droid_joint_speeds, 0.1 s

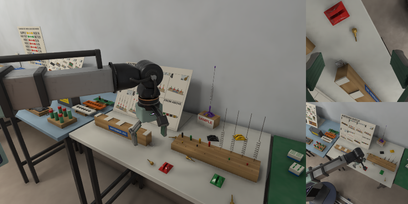R joints -56 90 50 134 0 -90 -95, 412 532 114, 0 0 -100, -49 -87 0, 96. Torso joints 652. Base. Camera 707 128 476, -52 75 -41, 83 56 -2

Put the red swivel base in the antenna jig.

[0.01, -0.01, 0.003, 0.003, 0.01, 0.00, -0.01, 0.00, 0.000, 0.015, 0.000, 0.00]
